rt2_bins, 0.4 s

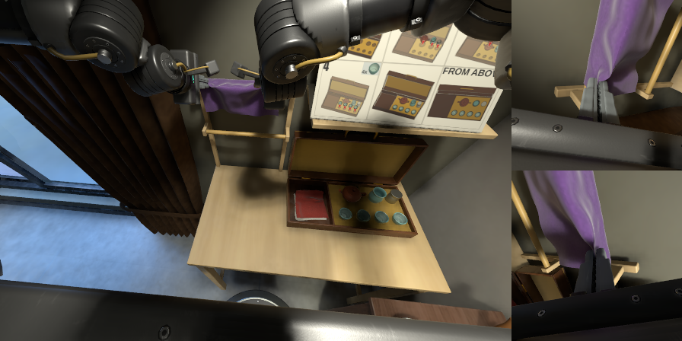R 636 1 491, 85 7 -52, 52 -1 85, 2. L 640 193 491, 85 -13 -52, -52 1 -85, 2. Base. Head 5 52. Camera 125 6 758, 62 5 -78, 8 -100 0

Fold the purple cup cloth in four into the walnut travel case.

0 99 130 130 137 152 138 247 100 131 130 130 153 130 245 128 128 128 128 128
